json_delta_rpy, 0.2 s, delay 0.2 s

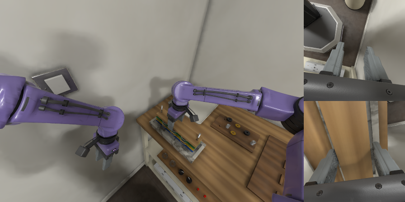R 483 -143 959, 0 0 -100, -63 78 0, 66. L 315 179 962, -29 29 -91, 71 71 0, 39. Base. Head -3 43. Camera 133 -5 1447, 73 -4 -68, -5 -100 0

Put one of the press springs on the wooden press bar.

{"right": {"position": {"x": 2.4, "y": -38.1, "z": 11.8}, "rotation": {"roll": 0.0, "pitch": 0.2, "yaw": -5.4}}}
